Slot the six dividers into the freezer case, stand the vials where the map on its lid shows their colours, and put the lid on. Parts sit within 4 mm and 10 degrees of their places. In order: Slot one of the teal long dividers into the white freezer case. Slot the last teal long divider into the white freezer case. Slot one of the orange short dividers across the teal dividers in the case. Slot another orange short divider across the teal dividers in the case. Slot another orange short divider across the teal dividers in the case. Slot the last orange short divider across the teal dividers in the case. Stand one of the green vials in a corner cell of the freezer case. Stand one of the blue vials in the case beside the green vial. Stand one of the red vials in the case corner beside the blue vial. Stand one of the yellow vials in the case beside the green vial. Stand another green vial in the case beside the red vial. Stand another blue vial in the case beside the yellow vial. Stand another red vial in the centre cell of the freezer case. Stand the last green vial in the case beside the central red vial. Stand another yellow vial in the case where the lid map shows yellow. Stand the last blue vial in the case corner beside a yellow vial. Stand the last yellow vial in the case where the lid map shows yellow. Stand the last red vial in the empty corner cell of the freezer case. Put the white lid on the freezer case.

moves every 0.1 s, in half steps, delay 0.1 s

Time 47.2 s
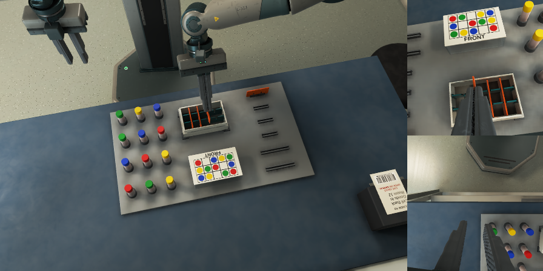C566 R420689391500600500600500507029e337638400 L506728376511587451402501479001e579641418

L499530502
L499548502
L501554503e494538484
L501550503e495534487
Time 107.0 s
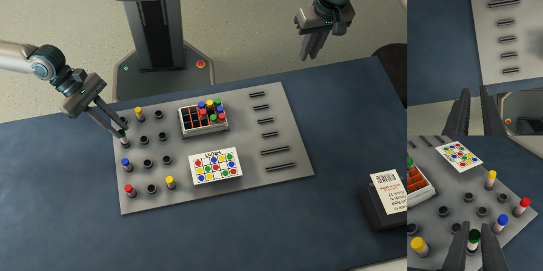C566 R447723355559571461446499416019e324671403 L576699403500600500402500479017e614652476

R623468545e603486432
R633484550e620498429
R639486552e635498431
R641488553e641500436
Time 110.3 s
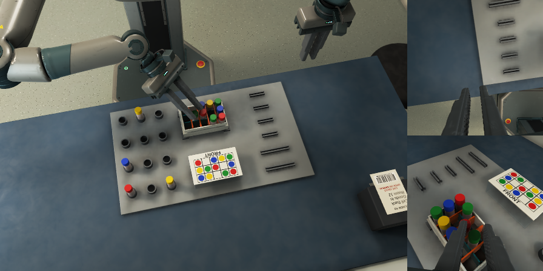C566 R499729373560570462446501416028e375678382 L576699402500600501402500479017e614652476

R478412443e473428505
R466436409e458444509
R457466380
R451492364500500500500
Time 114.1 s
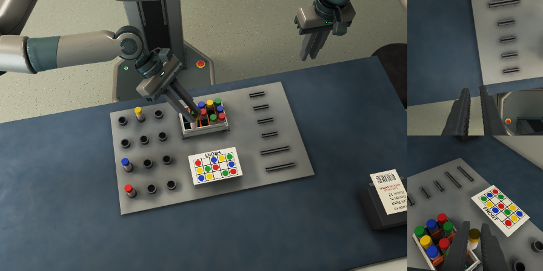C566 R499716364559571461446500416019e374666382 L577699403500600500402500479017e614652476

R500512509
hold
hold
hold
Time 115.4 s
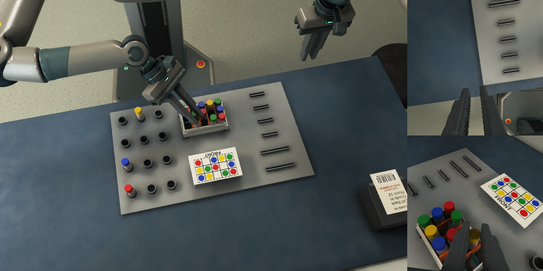C566 R500729367560570462446501416019e375676382 L576699402500600500402500479017e614653476

hold
hold
hold
R499498502500500500510
R499498502500500500509
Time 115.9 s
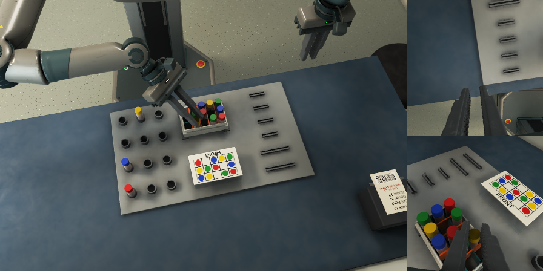C566 R500730367560570462446501416019e375678382 L576699403500600500402500479017e614653476

hold
hold
R497492501e498488499
R494466499e498468499
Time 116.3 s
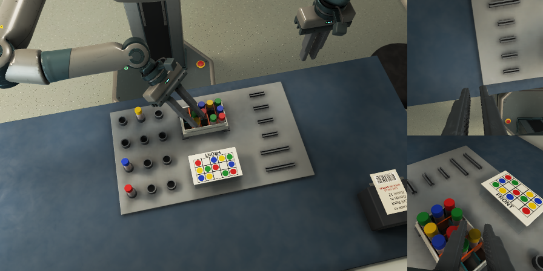C566 R500730367560570462446501416028e375678382 L576699403500600500402500479017e614653476

R486436496e488446501
R461426479
R432432461
R407458445
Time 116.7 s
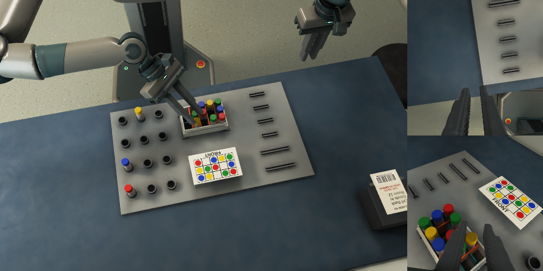C566 R498723366560570462446501416028e373671382 L577699402500600500402500479017e614653476

R391480435e398482529
R387496431
R385502430499500502500
R385504430
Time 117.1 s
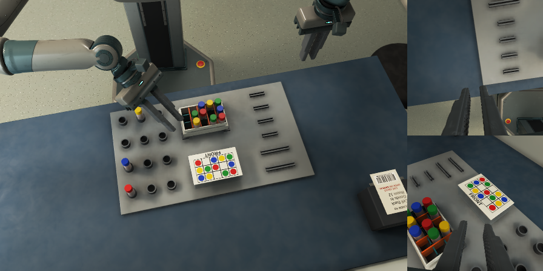C566 R483718356560570462446501416028e357667386 L576699402500600501402500479017e614653476

R383504429e412496540
R383506429e416498542
R384510432e423502541
R398524440
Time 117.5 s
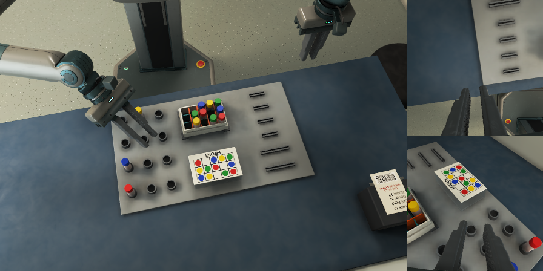C566 R465719345560571462446501416028e342667392 L576699403500600500402500479017e614654476

R415536451
R444542469
R470538484
R489536495
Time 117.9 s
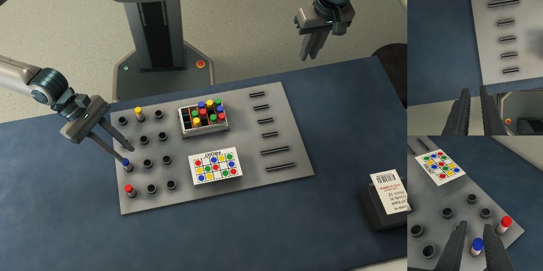C566 R450724336560571462446501416028e333670397 L576699403500600500402500479017e614653476

R496536500
R497528501
hold
hold
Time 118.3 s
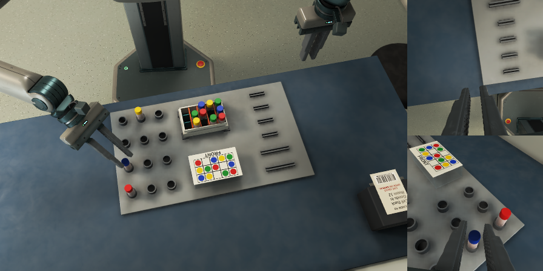C566 R449730335560571462446501416028e332673397 L576699403500600500402500479017e614653476

hold
hold
R499498502498500499472
hold
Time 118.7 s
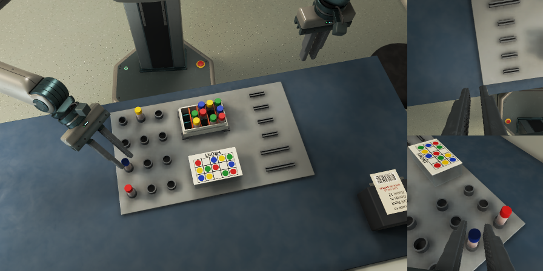C566 R449731335560571462446500416028e332674397 L576699403500600500402500479017e614653476

hold
hold
R499492502
R500462504e504474497 Le498498495
R507428508
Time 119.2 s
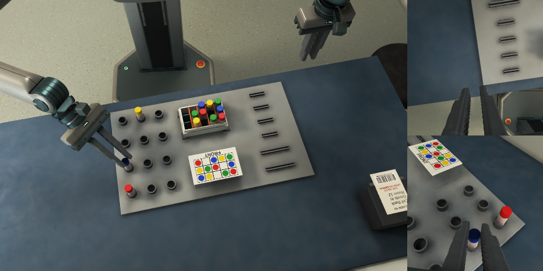C566 R449731335560570462446500416019e332674398 L576699403500600500402500479017e614653476

R530410525
R560414546
R590438567
R608464576e574474460
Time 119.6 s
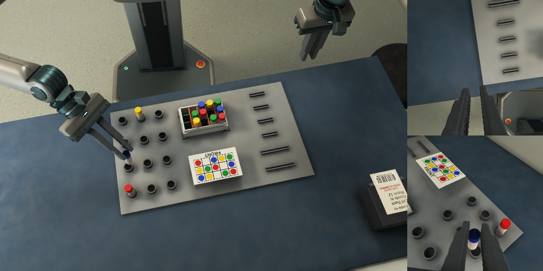C566 R453719338560570462446500416019e334667396 L576699403500600500402500479017e614653476

R616482582500500500500
R619490585
R620492588
R618496587e613498458
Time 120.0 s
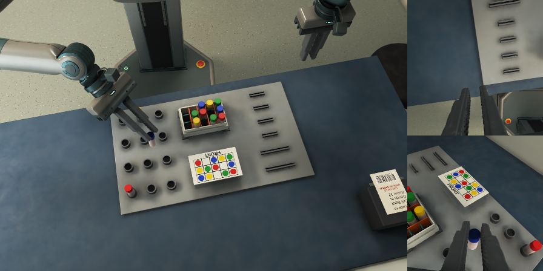C566 R471715350559571462446500416019e347664390 L577699402500600501402500479017e614653476

R610506581e610502464
R595516571
R564524548
R534522527
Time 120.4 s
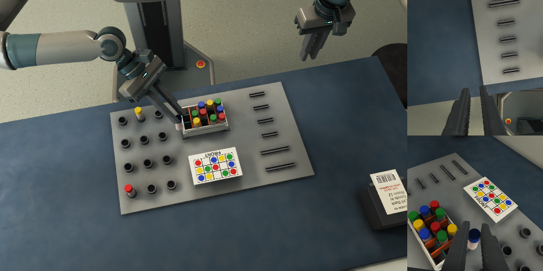C566 R489716363559571461446500416019e364664384 L577699403500600500402500479017e614653476

R510516511
hold
hold
hold
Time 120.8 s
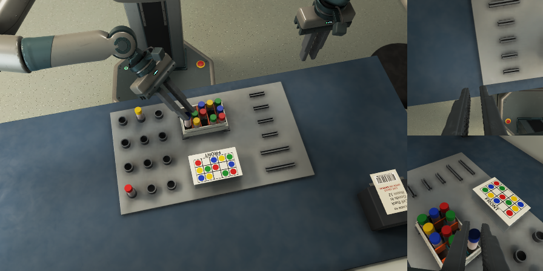C566 R493719366560571462446500416019e369667383 L576699402500600501402500479017e614653476

hold
R497502501501500498500
R497508501
R497528501502500496500
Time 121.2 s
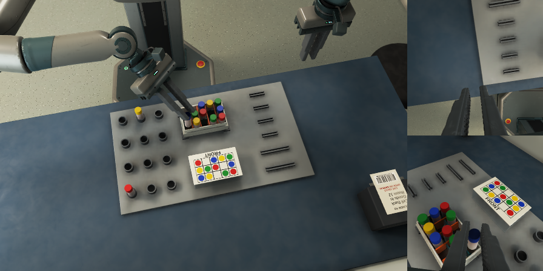C566 R493719366560571462446500416019e369667383 L576699403500600500402500479017e614653476

R497548501
R497556501
R497550501500500500500e504538500
R497532501e504522500
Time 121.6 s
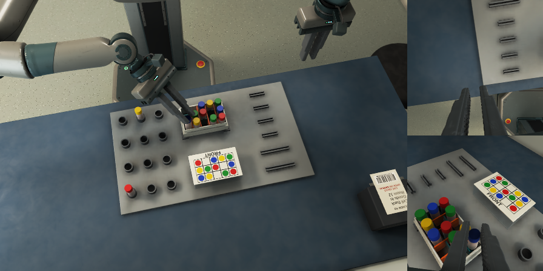C566 R493726366561570462446502416019e368673383 L576699403500600500402500479017e614653476

R499516502e503506499
Re503500499
hold
hold
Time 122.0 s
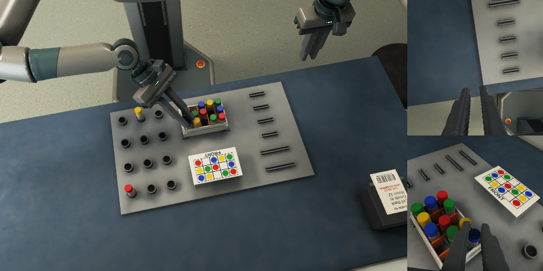C566 R493730366560570462446501416019e368675383 L576699403500600500402500479017e614653476

hold
R496498503500500500510
R496498503500500500509
hold
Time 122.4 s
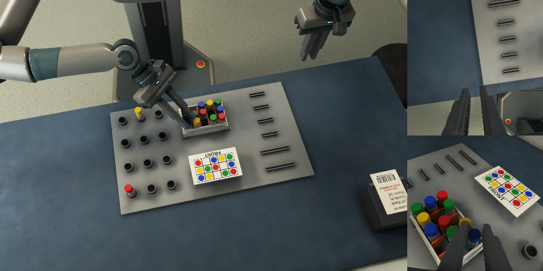C566 R493730366560570462446501416029e368675383 L576699403500600500402500479017e614653476

hold
R496480503
R494450504
R473430510
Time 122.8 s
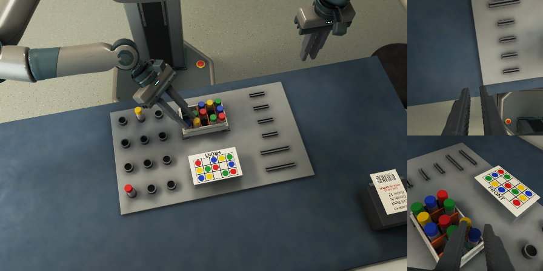C566 R493730366560570462446502416028e368675383 L576699402500600500402500479017e614653476

R440428518
R407448529499500502500e410462526
R384474534e390478536
R374494538e381488545
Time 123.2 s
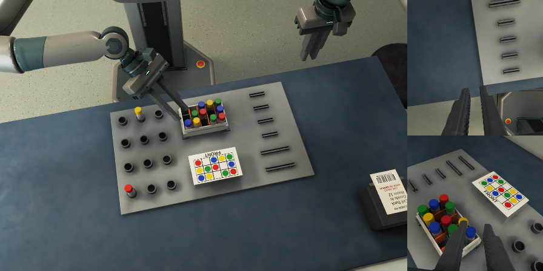C566 R486719368560570462446501416028e361668385 L577699403499600500402500479017e614653476

R370508540499500502500e379502554
R377516539e384510558
R387526537e389518561
R411536529
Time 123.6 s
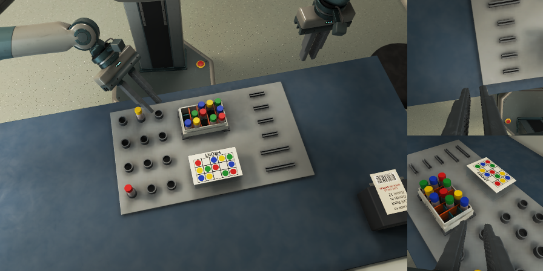C566 R466719374560570461446500416028e341667392 L576699403500600500402500479017e614653476

R445544518
R474546508
R492546503
R496538503
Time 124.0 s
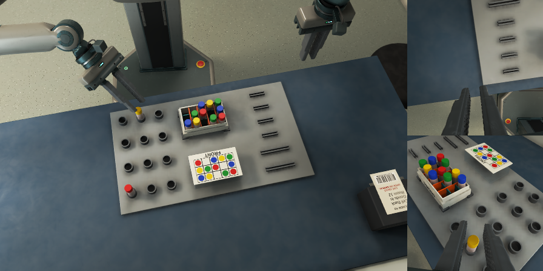C566 R455726377560570462446500416028e330672399 L576699403500600500402500479017e614653476

hold
R498510504
hold
R499500502
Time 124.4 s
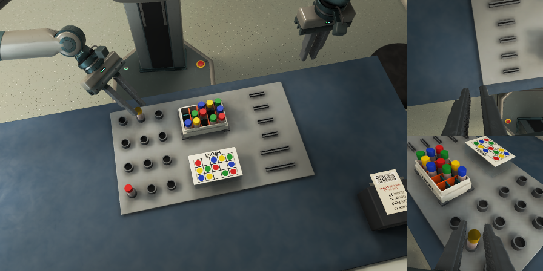C566 R455731377559571462446500416028e330676399 L576699402500600500402500479017e614653476

hold
R497498501500500500472
hold
hold
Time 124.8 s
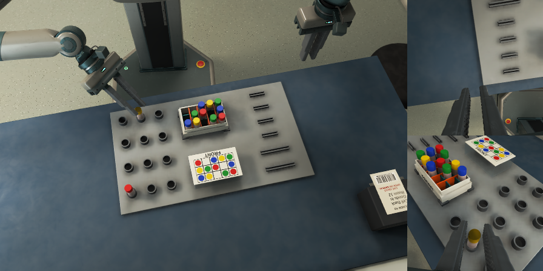C566 R455731377559571462446500416020e330677399 L576699402500600500402500479017e614653476

hold
R499494502
R499466502e504470497
R506436501e507446494
R529414498e529432481
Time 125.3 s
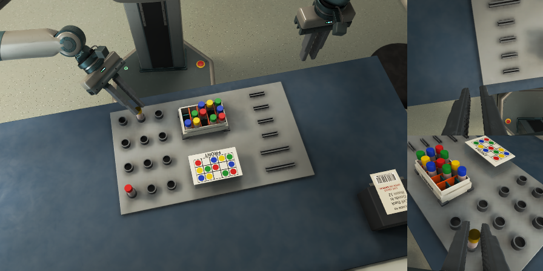C566 R455730377559571462446500416019e330676399 L576699402500600500402500479017e614653476

R560412495e564432464
R594434489e596454446
R615458486e619470439
R629478486498500499500e633486439
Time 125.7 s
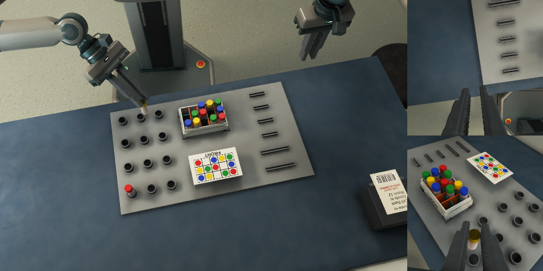C566 R462717376559571462446500416019e338665394 L576699403500600500402500479017e614653476

R630490486e638494446
R621502487
R603514489
R570522493
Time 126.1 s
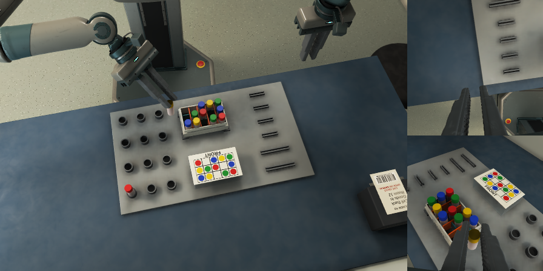C566 R483715373559571462446500416019e360663385 L577699402500600501402500479017e614653476

R535522497
R511514501
hold
hold
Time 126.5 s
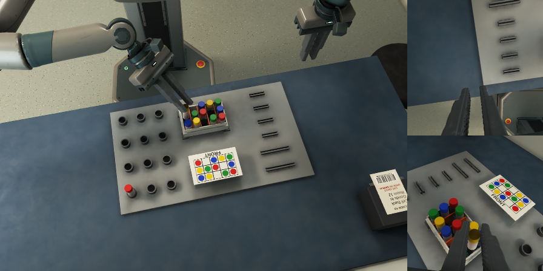C566 R492719372559571461446500416019e368667383 L576699402500600501402500479017e614653476

R499500502
hold
hold
hold
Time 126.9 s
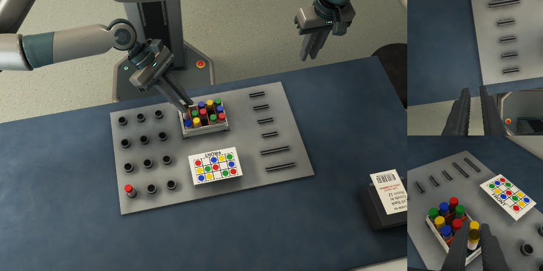C566 R492719372559571461446500416019e369667383 L576699403500600500402500479017e614653476

hold
hold
R496498503
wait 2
R497502501501500498500
R497508501
R497528501e500520500
R497548501
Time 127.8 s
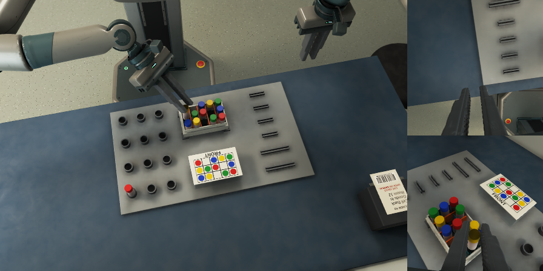C566 R492720372560570462446500416019e368668383 L576699403500600500402500479017e614653476

R497556501
R497550501
R496534503
hold
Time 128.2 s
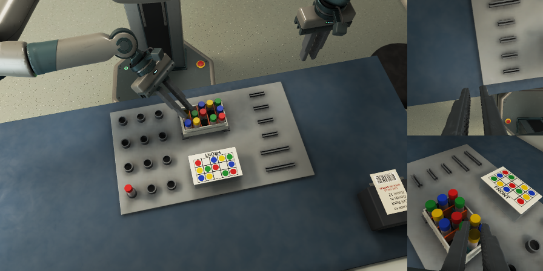C566 R492728372560570462446500416019e368674383 L576699402500600501402500479017e614654476

hold
hold
hold
R499498502500500500510
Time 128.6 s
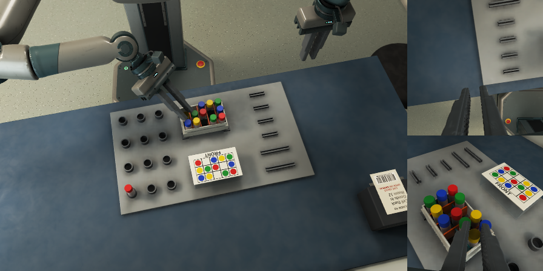C566 R492730372560570462446500416019e368676383 L576699403500600500402500479017e614654476

R499498502500500500509
hold
hold
R497476501
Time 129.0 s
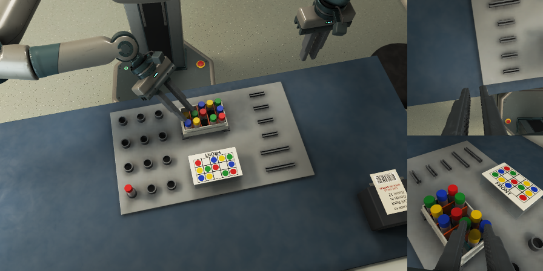C566 R492730372560570462446500416028e368676383 L576699403500600500402500479017e614654476

R495442497
R482416478e481432507
R461412451
R441432419
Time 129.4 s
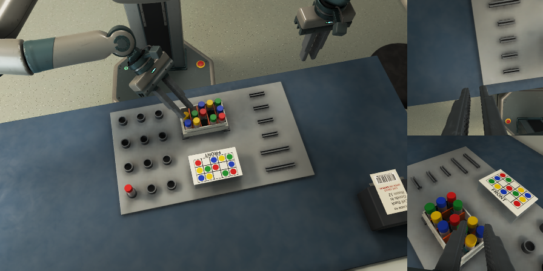C566 R491722370560570462446500416028e367671383 L576699403500600501402500479017e614654476

R426464399
R416490383
R412506378e428502526
R411510376
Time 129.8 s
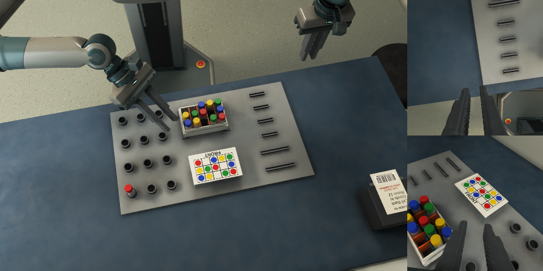C566 R479716354560571462446501416028e356665386 L576699402500600500402500479017e614654476

R412510377
R411512376
R411514376
R414518382497500501500
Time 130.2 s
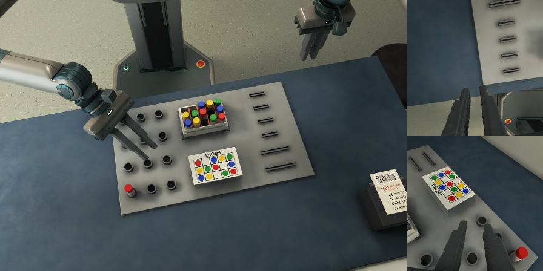C566 R466718334560571462446501416028e347666390 L576699403500600500402500479017e614653476

R421528392
R437538417
R460544448
R480546477e504524497
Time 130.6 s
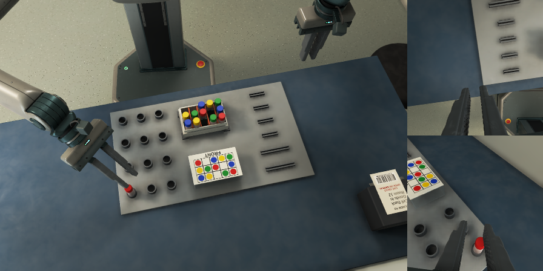C566 R454723317560571462446500416028e344671391 L576699402500600500402500479017e614653476

R493544492
R497536501
R499524502
hold
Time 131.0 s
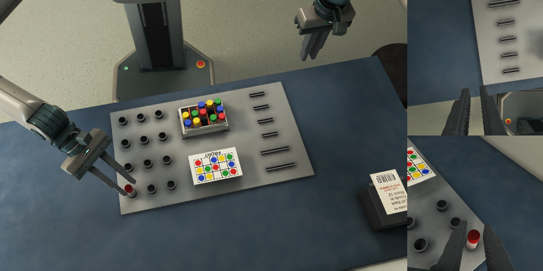C566 R453730315560571462446500416028e344674391 L576699403500600500402500479017e614654476

hold
hold
hold
R498498504500500500472
hold
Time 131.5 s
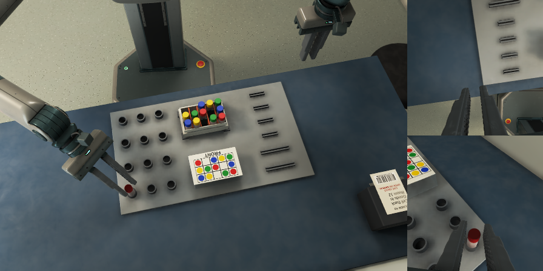C566 R453731315560570462446500416028e344675391 L576699403500600500402500479017e614654476

hold
hold
R496480503
R498448504
R508418517
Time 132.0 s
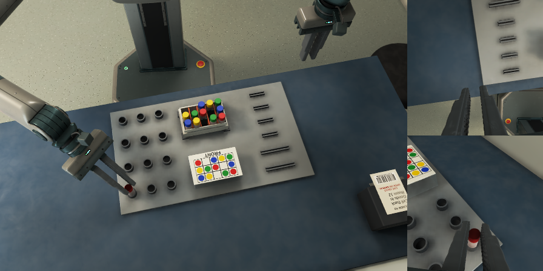C566 R453731315560571462446500416019e344675391 L576699402500600500402500479017e614654476

R522404542
R538412569
R553434594
R563456610500500500500e512460497
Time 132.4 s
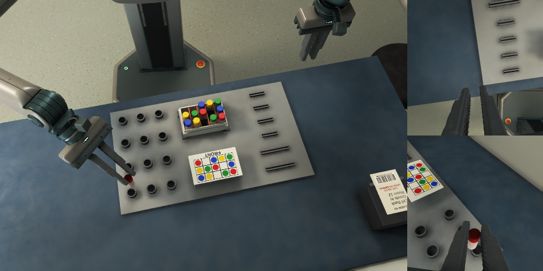C566 R456718320559570461446500416019e343668391 L576699403500600501402500479017e614654476

R567470616e520464494
R567476620
R569476621
R569476621
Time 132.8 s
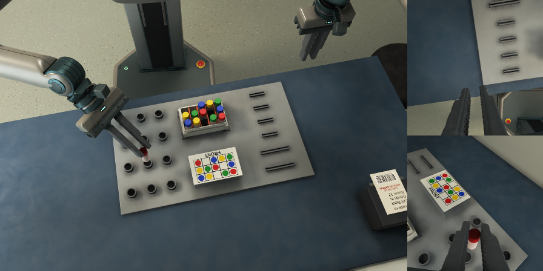C566 R466712338559570461446499416019e346661391 L576699403500600501402500479017e614654476

R569476621e551478482
R569476621e558474481
R569476621e569472480
R566484618e576480479
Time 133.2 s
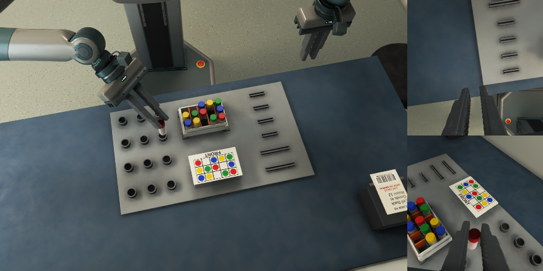C566 R477708357559571461446499416019e353658389 L576699402500600501402500479017e614654476

R564500612e577492477
R551528593e568518477
R534562563e550544479
R517574535
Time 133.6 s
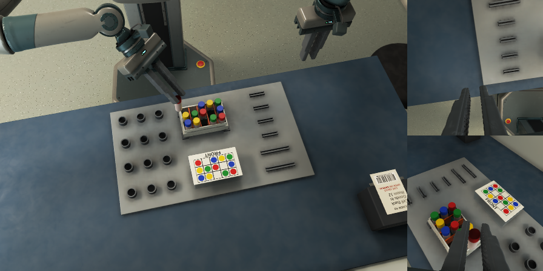C566 R488708375559571461446499416019e365655385 L577699403500600500402500479017e614654476

R506564516
R499540506
hold
R498506504
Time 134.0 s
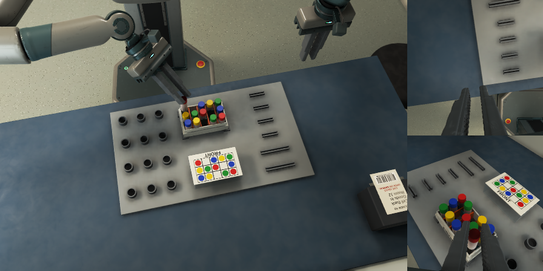C566 R490718378559571461446500416019e368663383 L576699402500600501402500479017e613653475

hold
hold
hold
R497502501
R499510502
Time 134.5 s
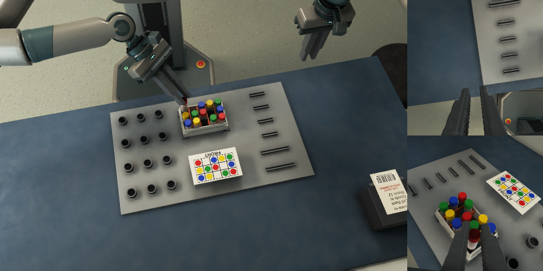C566 R490719379559571461446500416019e369664383 L576699403500600500402500479017e614654476

R499530502
R499550502e502544496
R497556501e499550497
R496550503499500497500e498544499
